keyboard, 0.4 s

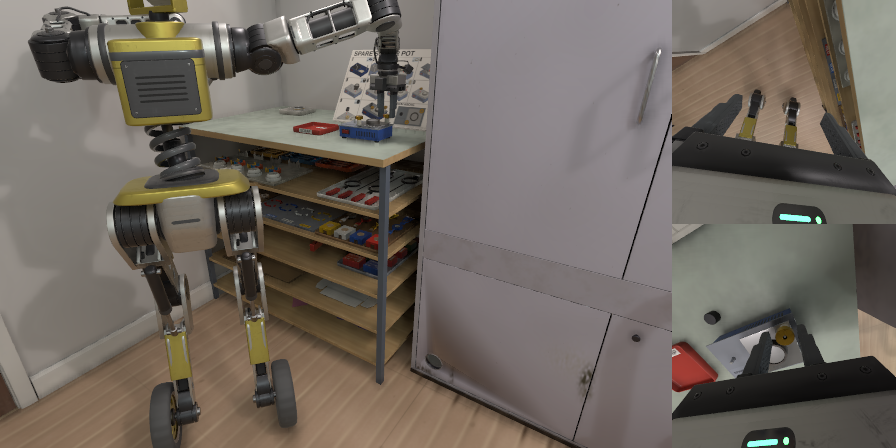R 160 225 1374, 0 100 0, 71 0 -71, 36. L -483 153 1369, 0 100 0, 97 0 26, 110. Base. Camera 1156, -1 41 91, 100 3 0

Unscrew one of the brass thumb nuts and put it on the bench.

R> e48
